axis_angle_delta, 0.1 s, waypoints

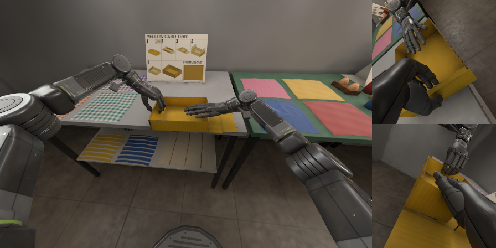R 594 -20 835, -15 46 -87, 5 89 46, 28, tips 56 104 75, 26 140 101, 4 153 102, -18 145 97, -40 123 85. L 606 212 891, 0 -1 -100, -2 100 -1, 20, tips 16 -33 123, 21 -68 125, 4 -68 124, -13 -65 122, -28 -66 109. Base. Head 6 36. Camera 162 9 1267, 70 9 -71, 10 -99 -2

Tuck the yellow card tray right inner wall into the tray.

right position: 0.1 0.0 -0.5; rotation: -0.14 -0.64 0.76 0.4; gripper: 2.8; thumb: 0.0 -0.1 0.0; index: 0.0 0.3 -0.5; ring: 0.0 0.0 0.0; little: 0.0 0.0 0.0
left position: 0.1 0.3 -0.3; rotation: 0.82 -0.01 0.57 0.6; gripper: 1.9; thumb: 0.0 -0.1 0.0; index: 0.0 0.1 0.0; middle: 0.0 0.1 0.0; ring: 0.0 0.2 -0.1; little: 0.0 0.0 0.0
base: 0.0 0.0 0.0
head: 0.2 0.0
